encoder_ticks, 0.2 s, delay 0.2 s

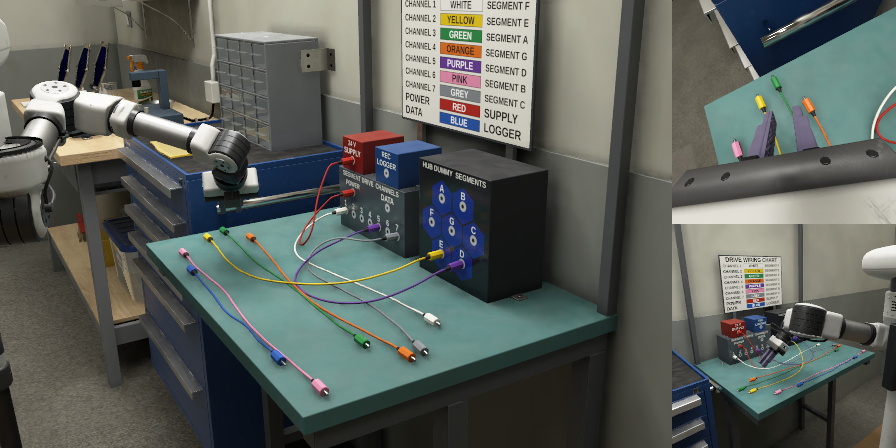R joints -91 108 97 120 117 98 -121, 590 378 97, -2 71 -71, 100 4 0, 23. Torso joints 603. Base. Camera 569 -1188 563, 15 94 -32, 98 -17 -4
1008,3275,3152,3418,3377,3165,673,23,603,0,0,2048

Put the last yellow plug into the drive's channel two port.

979,3243,3204,3362,3386,3192,607,23,603,0,0,2048
